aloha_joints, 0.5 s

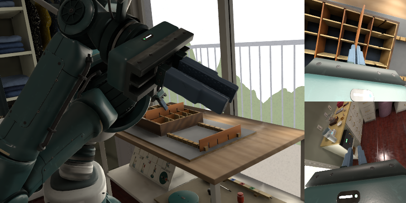R joints 116 145 -51 138 -100 90 44, 124 -575 404, 59 -65 -48, -81 -53 -26, 15. L joints 56 98 -75 105 -106 45 31, 412 546 99, 46 13 -88, 26 -97 0, 2. Torso joints 387. Base. Camera -31 -857 479, 25 94 -23, 95 -28 -11
[0.986, 1.712, -1.316, 1.835, -1.846, 0.787, 0.540, 0.02, 2.032, 2.538, -0.892, 2.401, -1.738, 1.572, 0.777, 0.14, 0.387, 0.000, 0.000, 0.000]

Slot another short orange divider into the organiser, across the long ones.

[0.942, 1.676, -1.360, 1.804, -1.898, 0.709, 0.581, 0.00, 2.031, 2.537, -0.891, 2.401, -1.737, 1.573, 0.777, 0.14, 0.386, 0.000, 0.000, 0.000]
